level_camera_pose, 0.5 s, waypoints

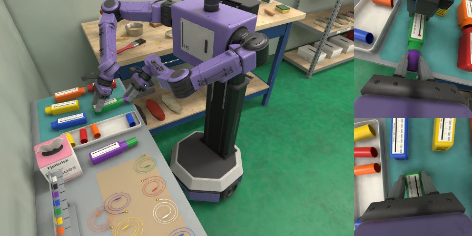R -403 739 877, -43 87 -26, -51 0 86, 44. L -267 753 957, -65 66 -39, -51 0 86, 29. Base. Camera 779, -2 69 73, 100 3 0
R399685469457587474449500586044 L433688489435566461449500586029 B500500500

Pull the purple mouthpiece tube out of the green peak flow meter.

R399685469457586474449500586034 L442681490435566463450499587019
